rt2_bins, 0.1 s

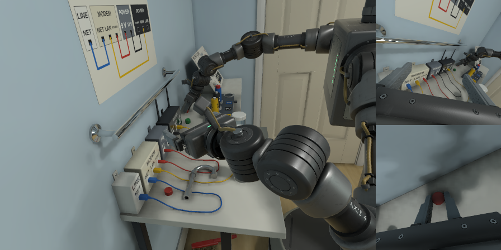R 787 -167 17, 50 -1 -87, -1 -100 0, 26. L 467 458 274, 79 -59 -14, -58 -81 12, 110. Camera 239 904 528, 41 -79 -45, -91 -41 -10

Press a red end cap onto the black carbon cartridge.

0 128 128 139 128 128 128 222 128 128 128 128 128 128 0
